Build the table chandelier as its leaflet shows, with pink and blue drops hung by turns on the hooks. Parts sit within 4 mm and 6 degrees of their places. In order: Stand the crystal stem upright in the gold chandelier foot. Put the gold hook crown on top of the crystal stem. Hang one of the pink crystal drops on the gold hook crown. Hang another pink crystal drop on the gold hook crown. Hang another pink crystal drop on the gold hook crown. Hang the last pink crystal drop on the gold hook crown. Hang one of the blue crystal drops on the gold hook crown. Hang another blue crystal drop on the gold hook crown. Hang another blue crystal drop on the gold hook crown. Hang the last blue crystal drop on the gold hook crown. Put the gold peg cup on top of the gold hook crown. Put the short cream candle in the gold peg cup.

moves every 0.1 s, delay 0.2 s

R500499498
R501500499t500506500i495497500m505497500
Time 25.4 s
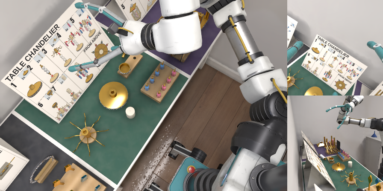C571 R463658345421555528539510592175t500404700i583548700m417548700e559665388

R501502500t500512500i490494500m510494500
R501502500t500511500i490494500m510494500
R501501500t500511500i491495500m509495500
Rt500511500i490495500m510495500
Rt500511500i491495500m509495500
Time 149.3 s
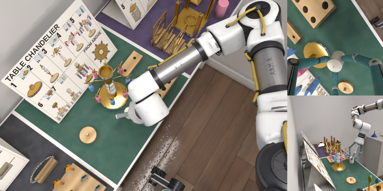C571 R486737316478595521477516404033t500478699i521512699m480512699e571640347

R484428508498500498500e499474503
R483430519502500504500e510472503
R483434529505500507500
R482438536506501508500
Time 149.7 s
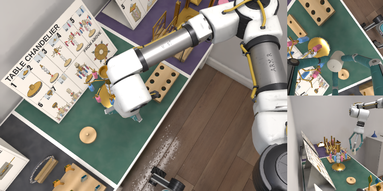C571 R480712318483597518478514403033t500478699i521512699m480512699e569631348

R480442542504501506500
R479448545
R480461543m520487493
R482478536
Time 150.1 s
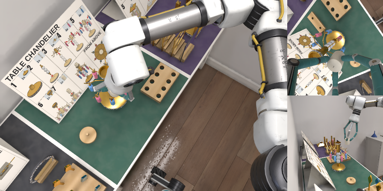C571 R474693331476595522476517404033t500478699i521512699m480512699e572625348

R488500523
R493515512
R498516503
R500509500
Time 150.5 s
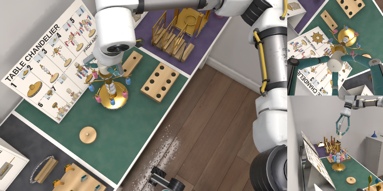C571 R468688343476595522476516404033t500478699i521512699m480512699e571625349

hold
hold
hold
R500500498i479490493m520486493
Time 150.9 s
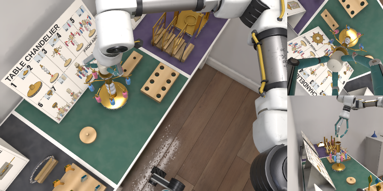C571 R468691344476594523476517404033t500478699i521512699m480512699e571625348

R501502498
R501504497500500501500
R502505497
R501505498501500501500
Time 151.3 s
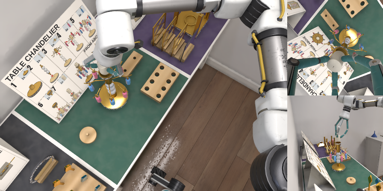C571 R468692344476594523476517404033t500478699i520512699m479511699e571626348

R501506498i481489493m522488492
R500506499
R500506498
R500505498e503498500
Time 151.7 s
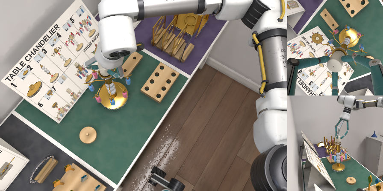C571 R468695344475594523475517405033t500478699i520512699m479512699e572627348

R500505498
R500505498
R501506498
R501505499
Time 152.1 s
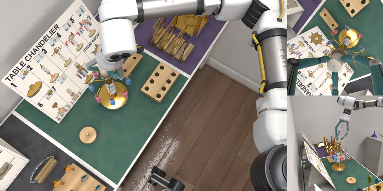C571 R468698344475594523475517405033t500478699i520512699m479512699e572626348

R501505499
R500504499
hold
hold
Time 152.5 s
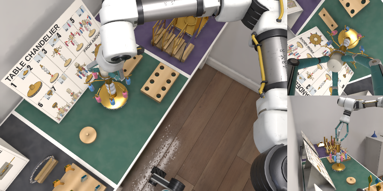C571 R468699344475594523475517405033t500478699i520512699m479512699e572627348

R500499499
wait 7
Rt500513496i483490494m519489493
Rt500506499i492495498m509495498
Rt500499500i500501500m500500501
Ri501501500m499501500
Rt500499500i501501500m499501500
Rt500498500i501501500m499501499
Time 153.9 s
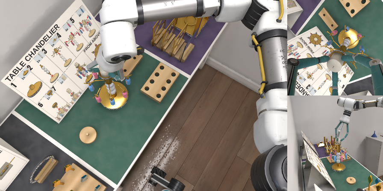C571 R468699344475594523475517405038t500476699i522513699m477513700e572627348

Rt500496500i503502500m497501500
R500498498t500491500i508504500m493504500
Ri506503500
hold
hold
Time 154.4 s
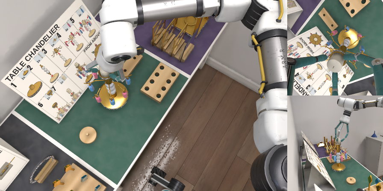C571 R468699344475594523475517405053t500467699i529517699m471516699e572627348

R501495498t500499500
R502491497
R504480496
R505470495t500498500i502501500m499501500
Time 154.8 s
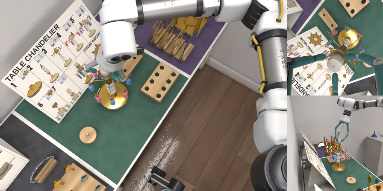C571 R468698344475594523475517405055t500466699i529517699m470517699e572627348

R507460494t500493500i507504500m494504500
R508454493t500492500m493504500
R507455493m495503500
R506462494
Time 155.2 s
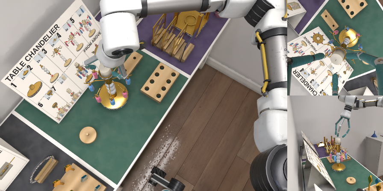C571 R471684342475594523475517405070t500458699i535521699m464521699e574623348

R504476496
R502488497
R501496498
hold
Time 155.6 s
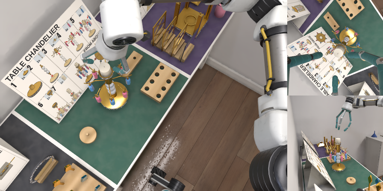C571 R472676341475594523475517405071t500458699i536521699m463521699e574621348

hold
hold
hold
hold
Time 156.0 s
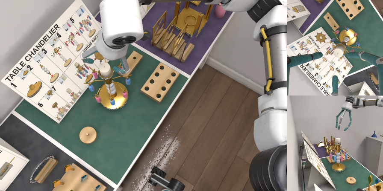C571 R472676341475594523475517405071t500458699i536521699m463521699e574621348

hold
hold
hold
hold
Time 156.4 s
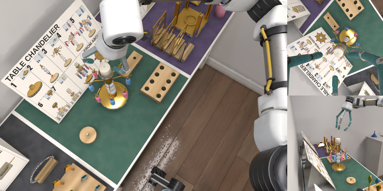C571 R472676341475594523475517405071t500458699i536521699m463521699e574621348

done
